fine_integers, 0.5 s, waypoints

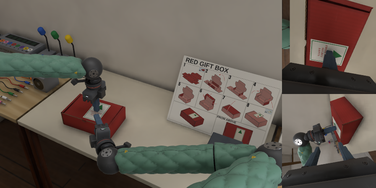R 675 -91 138, 90 43 -8, -11 4 -99, 60. L 834 -47 82, 0 0 -100, 95 -33 0, 0. Base. Camera -173 -366 948, 79 10 -60, 12 -99 -1
67547,-9136,13819,-14113,9736,-7802,5999,83416,-4736,8224,25569,18221,38,0,0,0,0

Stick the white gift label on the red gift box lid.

67611,-9157,13733,-14117,9737,-7804,5999,84637,-5026,9012,25579,18234,56,0,-4,5,2
